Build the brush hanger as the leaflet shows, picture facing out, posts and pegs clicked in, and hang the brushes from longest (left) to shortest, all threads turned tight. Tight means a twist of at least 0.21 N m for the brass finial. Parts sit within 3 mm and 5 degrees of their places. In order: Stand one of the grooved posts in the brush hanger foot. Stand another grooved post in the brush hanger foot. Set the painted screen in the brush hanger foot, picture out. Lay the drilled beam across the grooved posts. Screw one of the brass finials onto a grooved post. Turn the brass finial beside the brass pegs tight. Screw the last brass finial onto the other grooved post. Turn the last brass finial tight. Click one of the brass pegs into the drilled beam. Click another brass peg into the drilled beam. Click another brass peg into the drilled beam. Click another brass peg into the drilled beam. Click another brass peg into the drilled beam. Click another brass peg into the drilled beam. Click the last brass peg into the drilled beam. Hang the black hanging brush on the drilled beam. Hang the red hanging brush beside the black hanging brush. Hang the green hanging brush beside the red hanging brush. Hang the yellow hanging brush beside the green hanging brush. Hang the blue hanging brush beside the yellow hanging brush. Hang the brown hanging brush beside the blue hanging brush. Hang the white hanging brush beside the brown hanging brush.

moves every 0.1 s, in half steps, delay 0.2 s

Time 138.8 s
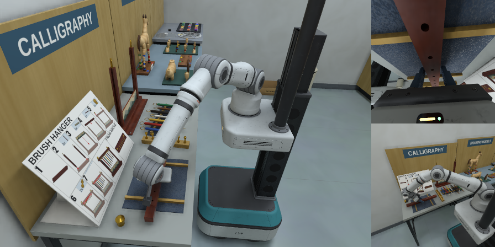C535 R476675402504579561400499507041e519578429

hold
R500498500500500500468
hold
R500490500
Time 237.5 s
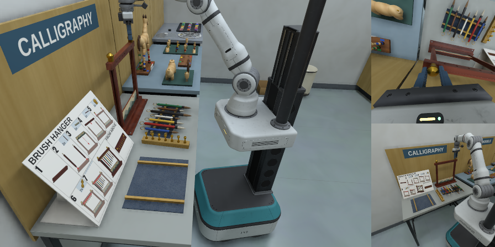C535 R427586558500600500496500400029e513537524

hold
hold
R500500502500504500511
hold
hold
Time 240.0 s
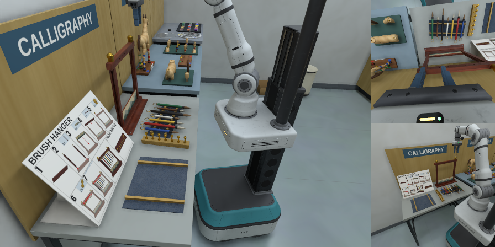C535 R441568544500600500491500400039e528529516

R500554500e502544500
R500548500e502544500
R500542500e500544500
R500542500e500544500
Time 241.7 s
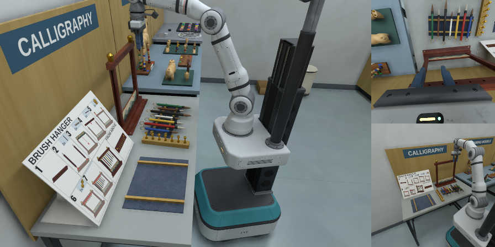C535 R441593544500600500491500400039e528555516

R528538438499472496500
R536546424499464496500
R541554416499460496500
R545554415499460496500
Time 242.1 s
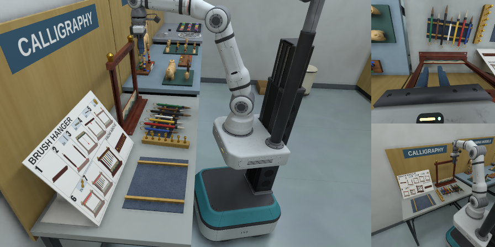C535 R446600534502600500508500400019e535551511

R547556417499460496500
R547558417500458498500
R551558416500458498500
R551558416500458498500
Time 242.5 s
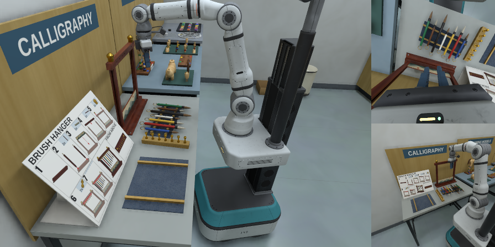C535 R455612517504600501536500407019e545548505

R551558416498460498500
R551558418498460500500
R553558418498460500500
R553560420498458500500
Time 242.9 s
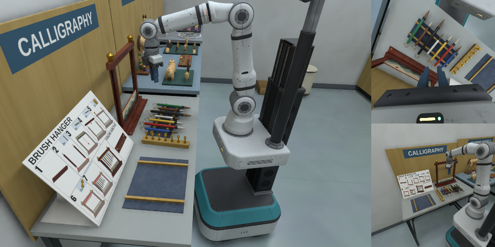C535 R465624500504600502561499421019e554546501

R555560420498458498500
R556560422498460500500
R558558421496460501500
R558558421496460501500
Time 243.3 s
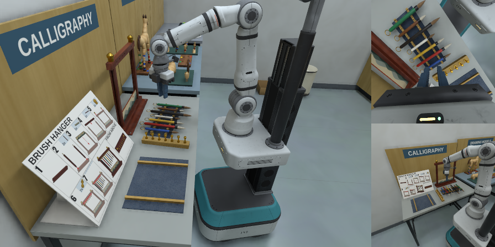C535 R478637482503600503583499445019e560545499

R558558423496460501500
R558558425496460503500
R560558427496458503500
R559556429496460503500
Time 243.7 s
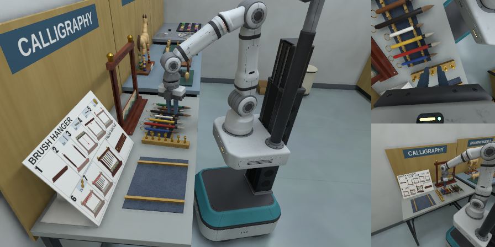C535 R488648468502600502594499467019e563545498

R550548438496466501500
R540536454496474501500
R523520475498486500500
R509508491498494500500
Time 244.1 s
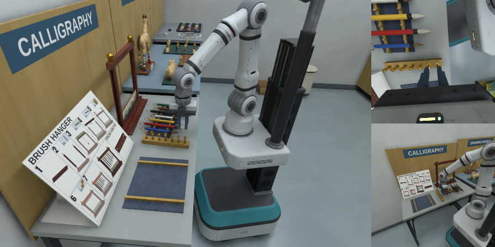C535 R499657456500600501600500491019e562545497

hold
hold
hold
R500510498
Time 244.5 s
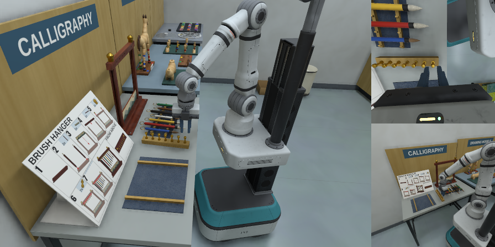C535 R500659455500600500600500493019e562545496

R500524498
R500536498
R498538498
R500534500
R500526500
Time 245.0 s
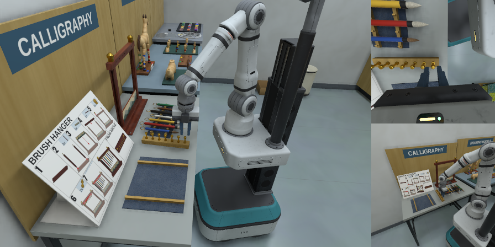C535 R500665454500600500600500493019e558545494

hold
hold
R500500500
hold
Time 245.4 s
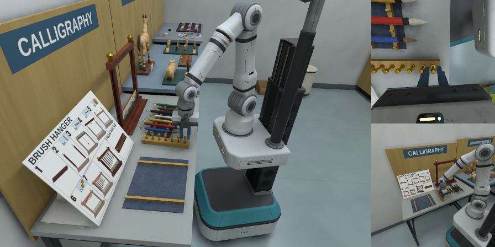C535 R499668454500600500600500493019e556546492

hold
R500500500500500500480
hold
hold
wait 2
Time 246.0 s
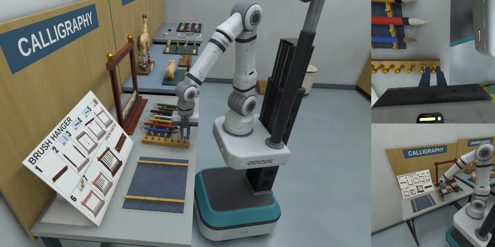C535 R499668454500600500600500493011e556546492

hold
R500494500
R500484500
R502470498498498502500
R501458492495494505500
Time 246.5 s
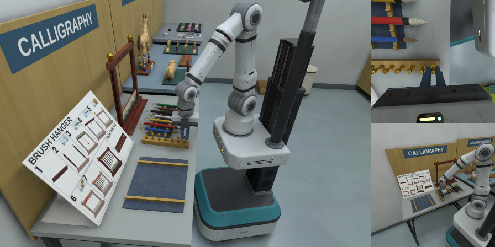C535 R499667454500600500600500493011e557546493

R500450486491490511500
R498448482486484518500
R490450485485480524500
R481452493486478528500
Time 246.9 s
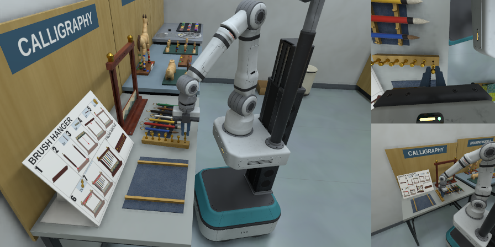C535 R499658452493600494600507500011e566545498

R468454500486480530500
R459456510488480532500
R452456519493482533500
R447458528495484535500
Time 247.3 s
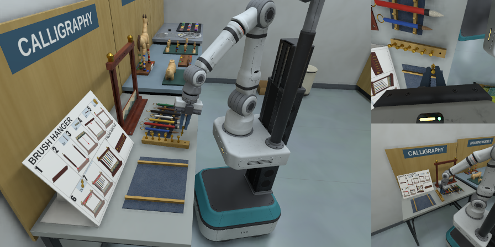C535 R494648452475595482595528512011e576545505

R444458532497486537500
R442458536499486536500
R441458539503488538500
R441458541505490538500
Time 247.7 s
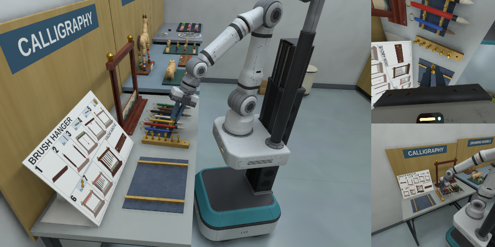C535 R484641457457587476586548520011e583545508

R443458540506492540500
R445458540508492539500
R447456542509494539500
R447454542511498537500
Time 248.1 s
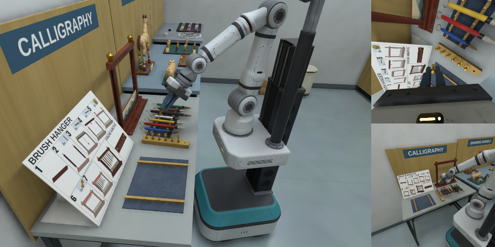C535 R471631465435572475566569529011e587546507

R449452539513500537500
R449452537513500537500
R451452537515502538500
R455452539517504536500
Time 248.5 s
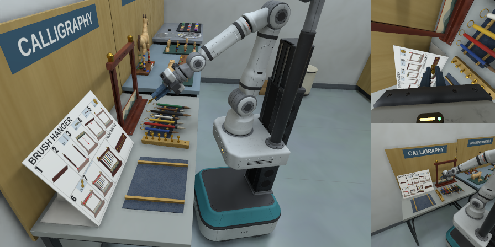C535 R462623472421558478549580535011e588546506

R459450538519508536500
R459448536519508534500
R460448534519508534500
R462446532521510533500
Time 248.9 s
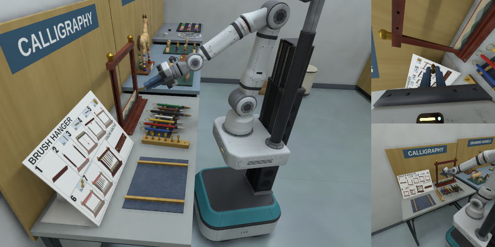C535 R453613479409538486529585544011e586546505

R466446529521512533500
R467446527521512531500
R469448526518512530500
R469452523518512526500
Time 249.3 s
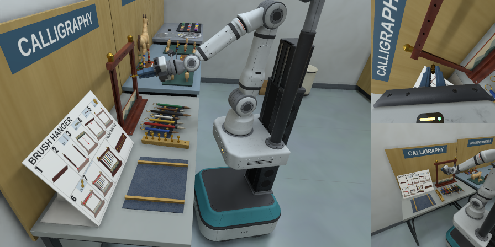C535 R446603485402518497513583554011e582545504

R468464517515510520500
R469478510510506513500
R479490507
hold
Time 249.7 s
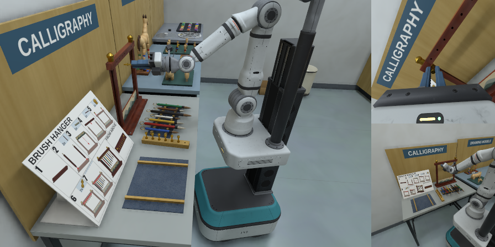C535 R440594489400501505504578563011e575545502

R498500500
hold
hold
R492500499
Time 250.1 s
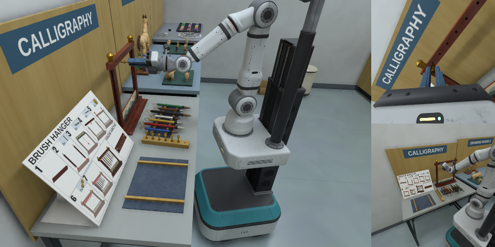C535 R438593490400500506504577563011e574544502

R484500498500502500500
R482500499
R488498500
R490498501
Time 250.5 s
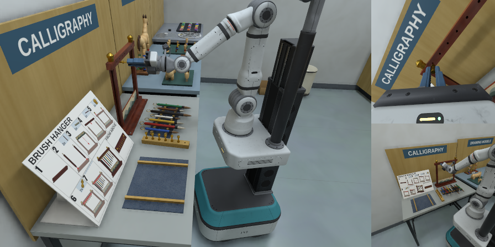C535 R435594490400500506504577563011e571544502

R488500502
hold
hold
hold
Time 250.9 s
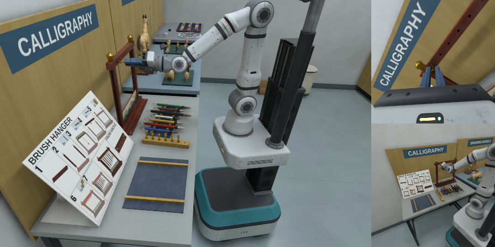C535 R433593490400500506504577563011e569544501

R494500501
R486500500
R480500501
R478500501
R478500501
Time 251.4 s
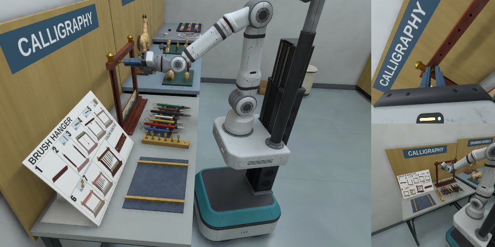C535 R431593490400500507504577563011e568544501

R474500502
hold
R490500501
R496500501
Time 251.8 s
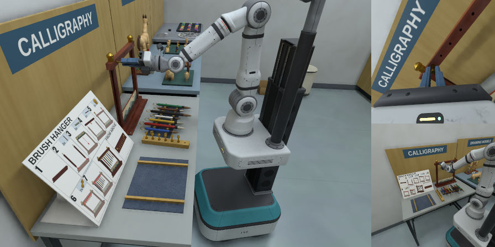C535 R430593490400500506504577563011e566544501

R502500500
R504500499
hold
hold
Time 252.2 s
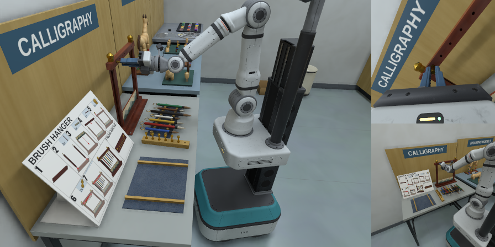C535 R430593490400500506504577563011e566544501

R502500500502500500510
R502500500502500500509
hold
hold
hold
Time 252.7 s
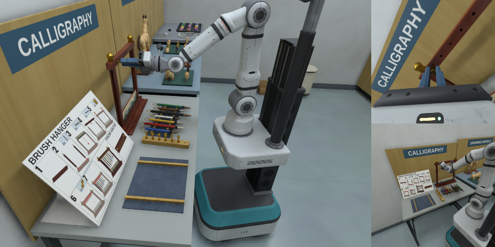C535 R430593490400500507504577564020e567544501

hold
R510500499
R524502497
R537510491499496494500
R542524484502492488500
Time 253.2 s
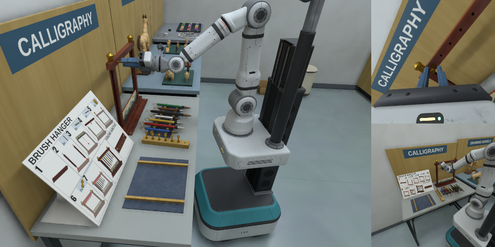C535 R432594490400500506504577564020e568544501

R541540478507486479500
R536554471510482470500
R532562467511480466500
R532564465511480466500
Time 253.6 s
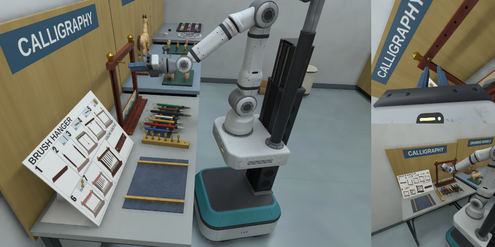C535 R441602485401516497510573568020e576545503

R534564467511480466500
R536562467511480464500
R538560466511480464500
R540560468513480466500
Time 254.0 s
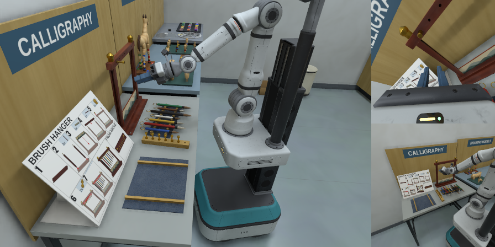C535 R447614479408536487515565575020e579545503

R542560470513480466500
R542560470513482466500
R544558470513482464500
R546558469513482464500
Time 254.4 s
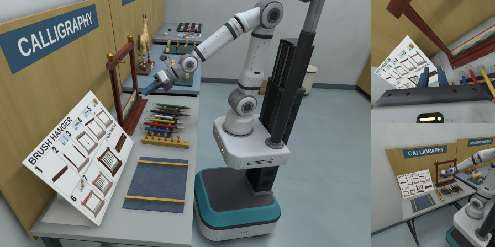C535 R455626473421558480519553582020e580545504

R548556469513482464500
R548556471515484466500
R549554473515484466500
R549552475515484466500
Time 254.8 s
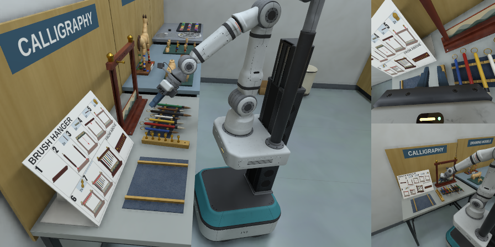C535 R465637467440577479520540589020e576545503

R551550475515484466500
R553550474517484465500
R553548474517484465500
R553548476517484465500
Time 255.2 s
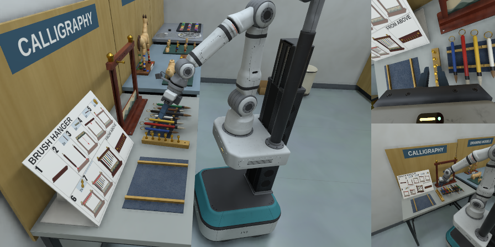C535 R476649461465593485517522596020e570544501

R556548478517486465500
R556544478517486465500
R550540481516486468500
R542532484515488474500
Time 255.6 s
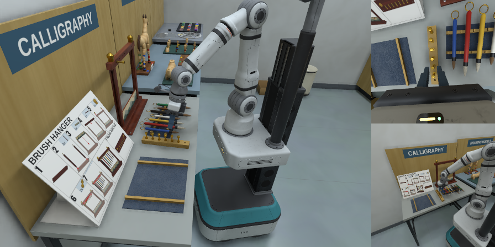C535 R487658457489599494511507599020e561545497

R529520490510494482500
hold
R504502499
R500500500500498500500
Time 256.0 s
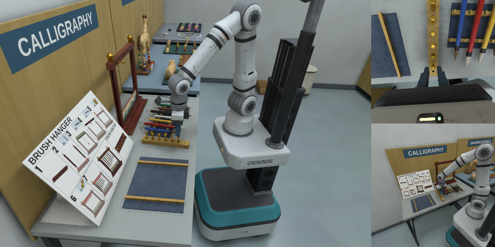C535 R492662455500600500507500600020e555546493

hold
R500500500500500500500
R500502500
R500512500
R498524500
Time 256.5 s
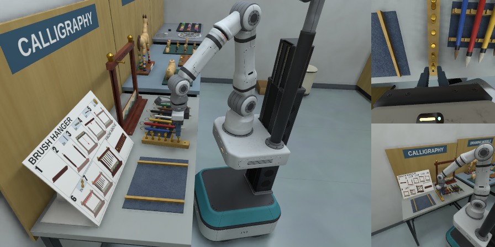C535 R492662455500600500507500600020e555546493

R500528500
R500526500
R500516500
hold
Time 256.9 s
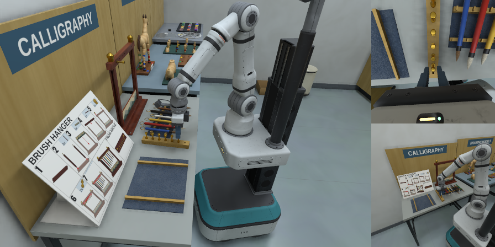C535 R492667455500600500507500600020e552547491

hold
hold
R500498500500500500480
hold
hold
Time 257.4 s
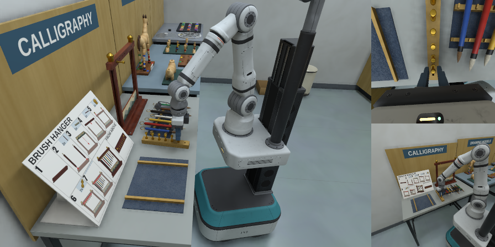C535 R492668455500600500507500600020e552547491

hold
hold
hold
R500494500
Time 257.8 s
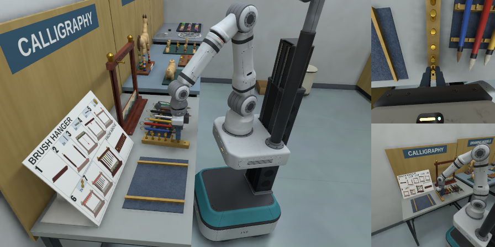C535 R492668455500600500507500600011e552547491

R500484500
R501472494498498502500
R502464486493498507500
R499458478488496514500
R492460473483496521500
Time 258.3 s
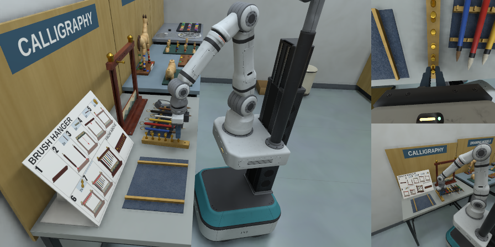C535 R492664455499600499506501600011e555546493

R481460476480494527500
R470460488480494531500
R458458506483494535500
R448456521485496538500
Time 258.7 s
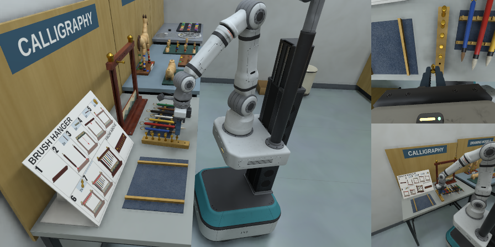C535 R489655450481597485501515599011e565545498

R442454534489498540500
R440452545493500539500
R438452551495502539500
R437450555497504539500
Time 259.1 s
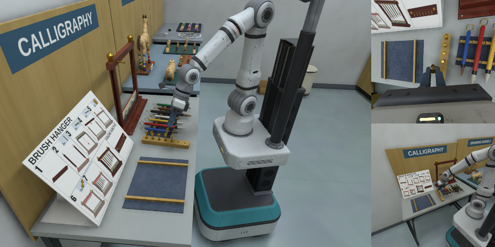C535 R479647454460589477494522597011e574544503

R440448559500506540500
R442448561502506540500
R442446561504506540500
R444444560506508540500
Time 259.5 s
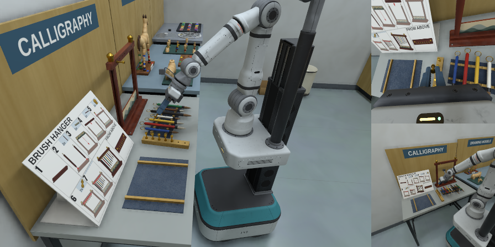C535 R467637465437574477490522597011e580545505

R446444560506510540500
R450442562507512537500
R452440563507512537500
R456438561509512537500
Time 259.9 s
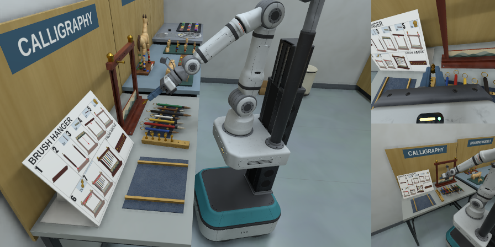C535 R455624478417553484491516598011e582545504

R459436556509512537500
R461434552509514537500
R464432549509514537500
R470430545509514537500
